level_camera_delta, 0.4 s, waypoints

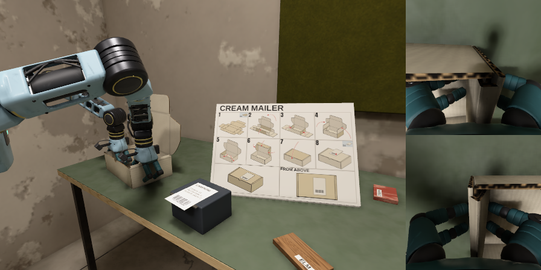R -209 364 764, 0 100 0, -66 0 75, 25, tips 19 -13 109, 19 28 112, -19 29 113, -19 -16 109. L -375 376 948, -8 99 10, -68 -13 72, 21, tips 19 19 109, 19 -19 109, -19 -19 109, -19 18 109. Base. Camera 374, -1 26 97, 100 4 0

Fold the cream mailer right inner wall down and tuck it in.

R503507499500500500493t500508500i500500499m500500500r500508500 L498512502500500501513t500500500i500487509m500492505r500500500 B500500500
